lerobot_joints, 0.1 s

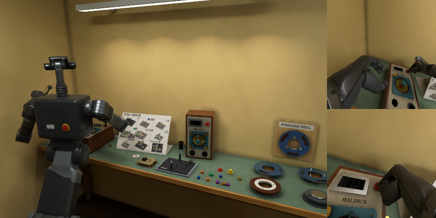R joints 54 4 -57 81 12 -88 84, 573 26 161, 13 23 -96, 91 -42 2, 0, tips 21 44 80, 17 46 124, 6 44 74, -10 40 66, -22 39 60. L joints 17 37 23 134 62 -96 59, 396 280 342, 24 -67 -71, -94 -34 0, 28, tips 15 -25 124, 24 -69 125, 7 -69 125, -10 -40 66, -21 -39 60. Torso joints 367. Base. Camera -1314 -908 836, 94 21 -26, 21 -98 -2
{"right_j1.pos": 54.4, "right_j2.pos": 4.5, "right_j3.pos": -57.3, "right_j4.pos": 80.8, "right_j5.pos": 11.9, "right_j6.pos": -87.9, "right_j7.pos": 83.8, "right_grip.pos": 0, "right_thumb_x.pos": 20.9, "right_thumb_y.pos": 44.5, "right_thumb_z.pos": 80.2, "right_index_x.pos": 17.4, "right_index_y.pos": 46.4, "right_index_z.pos": 124.1, "right_middle_x.pos": 5.8, "right_middle_y.pos": 43.5, "right_middle_z.pos": 74.2, "right_ring_x.pos": -10.0, "right_ring_y.pos": 40.3, "right_ring_z.pos": 65.8, "right_little_x.pos": -22.2, "right_little_y.pos": 38.6, "right_little_z.pos": 59.6, "left_j1.pos": 16.8, "left_j2.pos": 36.7, "left_j3.pos": 23.2, "left_j4.pos": 133.6, "left_j5.pos": 62.3, "left_j6.pos": -96.5, "left_j7.pos": 58.8, "left_grip.pos": 30, "left_thumb_x.pos": 14.8, "left_thumb_y.pos": -25.5, "left_thumb_z.pos": 123.9, "left_index_x.pos": 23.6, "left_index_y.pos": -68.6, "left_index_z.pos": 125.3, "left_middle_x.pos": 6.6, "left_middle_y.pos": -69.0, "left_middle_z.pos": 124.8, "left_ring_x.pos": -9.8, "left_ring_y.pos": -40.5, "left_ring_z.pos": 65.8, "left_little_x.pos": -21.1, "left_little_y.pos": -38.7, "left_little_z.pos": 59.8, "t1.pos": 367.4, "forward.pos": 0.0, "left.pos": 0.0, "turn_left.pos": 0.0}

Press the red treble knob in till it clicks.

{"right_j1.pos": 53.5, "right_j2.pos": 4.4, "right_j3.pos": -57.7, "right_j4.pos": 79.9, "right_j5.pos": 11.5, "right_j6.pos": -86.8, "right_j7.pos": 84.1, "right_grip.pos": 0, "right_thumb_x.pos": 20.9, "right_thumb_y.pos": 44.5, "right_thumb_z.pos": 80.2, "right_index_x.pos": 17.1, "right_index_y.pos": 48.1, "right_index_z.pos": 125.0, "right_middle_x.pos": 5.7, "right_middle_y.pos": 43.5, "right_middle_z.pos": 74.1, "right_ring_x.pos": -10.1, "right_ring_y.pos": 40.1, "right_ring_z.pos": 66.3, "right_little_x.pos": -21.9, "right_little_y.pos": 38.8, "right_little_z.pos": 60.4, "left_j1.pos": 16.9, "left_j2.pos": 36.8, "left_j3.pos": 23.2, "left_j4.pos": 133.4, "left_j5.pos": 62.3, "left_j6.pos": -96.5, "left_j7.pos": 58.7, "left_grip.pos": 30, "left_thumb_x.pos": 14.9, "left_thumb_y.pos": -25.3, "left_thumb_z.pos": 123.9, "left_index_x.pos": 23.6, "left_index_y.pos": -68.6, "left_index_z.pos": 125.2, "left_middle_x.pos": 6.7, "left_middle_y.pos": -69.1, "left_middle_z.pos": 124.8, "left_ring_x.pos": -9.8, "left_ring_y.pos": -40.6, "left_ring_z.pos": 65.7, "left_little_x.pos": -20.9, "left_little_y.pos": -38.6, "left_little_z.pos": 59.8, "t1.pos": 367.2, "forward.pos": 0.0, "left.pos": 0.1, "turn_left.pos": 0.0}
